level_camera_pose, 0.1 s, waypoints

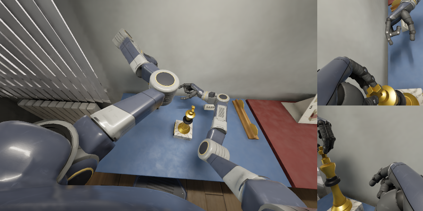R 150 515 483, -87 50 6, -15 -38 91, 39, tips 15 9 124, 15 84 125, 7 43 74, -10 40 66, -21 39 60. L -46 411 532, -1 100 0, -91 -1 -42, 7, tips 14 -35 123, 23 -58 125, 6 -55 123, -10 -41 57, -21 -41 52. Base. Head 16 53. Camera 1474, 0 81 59, 100 0 0
R537629371413550506485462591039t500500500i500500500m500500500r500500500l500500500 L489603383499600500409499458007t500500500i500500500m500500500r500500500l500500500 B500500500 E500500

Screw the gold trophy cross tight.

R538629371414550506485463592039i500499500r500500499l500500498 L489603383500600500400500505000t504478491i498513495m499507496r499500499 E499498
